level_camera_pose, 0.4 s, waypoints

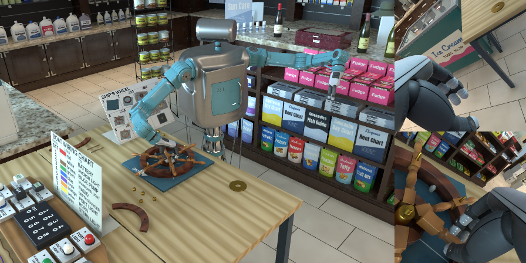R -158 917 1454, 5 100 -2, 97 -4 25, 11, tips 16 31 124, 21 57 126, 5 58 125. L 684 727 1722, 0 100 0, 37 0 93, 30, tips 15 -24 124, 21 -69 125, 4 -70 125. Base. Camera 991, -1 47 88, 100 3 0
R461729613505600498597496525011t500500500i500500500m500500500 L671682681500600500537500593030t500500500i500500500m500500500 B500500500

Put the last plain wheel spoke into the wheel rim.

R461732614504600498597496524000t501510497i499495498m499497499 L671682681500600500537500593031m500501500
